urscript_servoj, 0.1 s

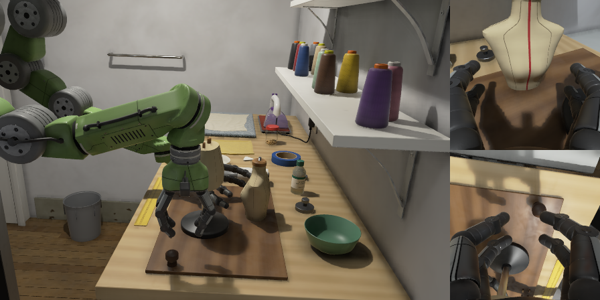R joints 6 -25 82 50 128 138 -58, 472 -240 1004, 0 0 -100, -100 0 0, 39, tips 18 -28 147, 18 28 147, -18 28 146, -18 -28 146. L joints -11 -27 73 28 96 -27 1, 621 -9 975, 78 -56 -27, -58 -82 0, 121, tips 18 68 147, 18 -68 147, -18 -68 146, -18 68 147. Torso joints 824. Base. Camera 460 -918 1410, 13 94 -33, 99 -12 4
servoj([0.1082, -0.4304, 1.4395, 0.8694, 2.2289, 2.4045, -1.0171]) # right
rq_move(176) # right
set_thumb([0.018, -0.028, 0.147]) # right
set_index([0.018, 0.028, 0.147]) # right
set_middle([-0.018, 0.028, 0.146]) # right
set_ring([-0.018, -0.028, 0.146]) # right
servoj([-0.1916, -0.4790, 1.2679, 0.4891, 1.6716, -0.4718, 0.0180]) # left
rq_move(11) # left
set_thumb([0.018, 0.068, 0.147]) # left
set_index([0.018, -0.068, 0.147]) # left
set_middle([-0.018, -0.068, 0.146]) # left
set_ring([-0.018, 0.068, 0.147]) # left
set_torso([0.824])
set_base([0.000, 0.000, 0.0000])

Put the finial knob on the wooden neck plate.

servoj([0.1085, -0.4314, 1.4403, 0.8698, 2.2288, 2.4050, -1.0177]) # right
set_index([0.018, 0.028, 0.146]) # right
servoj([-0.2139, -0.3704, 1.1870, 0.4553, 1.6801, -0.4455, 0.0010]) # left
rq_move(10) # left
set_thumb([0.018, 0.069, 0.147]) # left
set_middle([-0.018, -0.068, 0.147]) # left
set_base([0.000, 0.000, 0.0001])
